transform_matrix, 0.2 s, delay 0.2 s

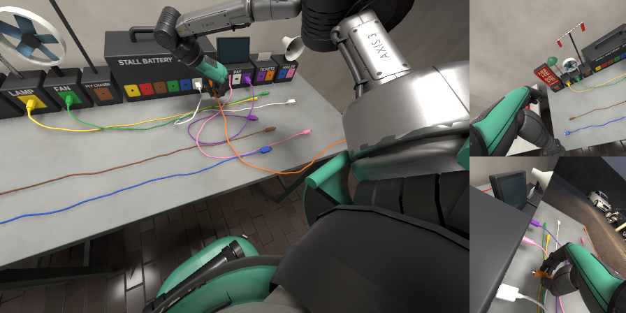R 580 -297 52, 9 -8 -99, -40 -92 4, 6, tips 12 34 124, 24 55 126, 6 56 125, -10 43 56, -22 41 51. L 411 259 439, 0 0 -100, -100 0 0, 96, tips 15 12 123, 21 -106 124, 4 -106 125, -13 -107 122, -28 -104 102. Base. Head -34 46. Camera 155 -45 388, 41 -39 -82, -55 -82 12
right matrix: 0.914 -0.396 0.086 0.580 -0.390 -0.917 -0.083 -0.297 0.112 0.043 -0.993 0.052; gripper: 0.006; thumb: 0.012 0.034 0.124; index: 0.024 0.055 0.126; middle: 0.006 0.056 0.125; ring: -0.010 0.043 0.056; little: -0.022 0.041 0.051
left matrix: 0.001 -1.000 0.000 0.411 -1.000 -0.001 0.003 0.259 -0.003 0.000 -1.000 0.439; gripper: 0.096; thumb: 0.015 0.012 0.123; index: 0.021 -0.106 0.124; middle: 0.004 -0.106 0.125; ring: -0.013 -0.107 0.122; little: -0.028 -0.104 0.102
base: 0.000 0.000 0.000
head: -0.601 0.801

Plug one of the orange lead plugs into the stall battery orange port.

right matrix: 0.907 -0.412 0.084 0.618 -0.406 -0.910 -0.085 -0.306 0.112 0.043 -0.993 0.051; gripper: 0.000; thumb: 0.016 0.053 0.117; index: 0.021 0.045 0.122; middle: 0.006 0.048 0.121; little: -0.021 0.041 0.051
left matrix: 0.001 -1.000 0.001 0.411 -1.000 -0.001 0.002 0.259 -0.002 -0.001 -1.000 0.439
